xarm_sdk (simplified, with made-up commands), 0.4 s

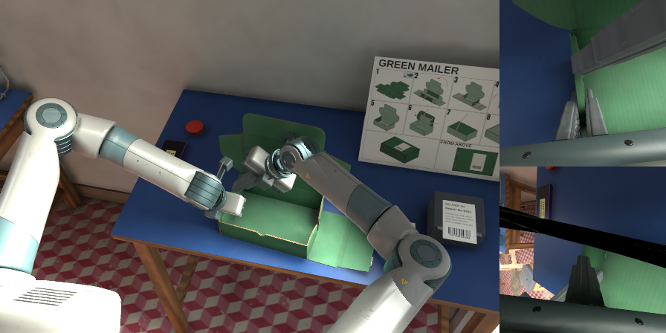R 664 23 85, 6 65 -75, 2 -76 -65, 0. L 625 34 24, 44 -1 -90, -2 -100 0, 9. Base. Camera -37 -312 1080, 59 25 -76, 32 -94 -6
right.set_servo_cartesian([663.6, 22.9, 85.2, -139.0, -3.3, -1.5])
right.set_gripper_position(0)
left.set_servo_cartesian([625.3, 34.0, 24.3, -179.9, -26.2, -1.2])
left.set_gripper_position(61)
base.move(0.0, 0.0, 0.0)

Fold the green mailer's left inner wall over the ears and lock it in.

right.set_servo_cartesian([662.6, 25.5, 87.2, -142.0, -3.0, -1.1])
right.set_gripper_position(1)
left.set_servo_cartesian([626.8, 33.8, 19.9, -179.9, -26.1, -1.2])
left.set_gripper_position(0)
base.move(0.1, -0.2, 0.0)
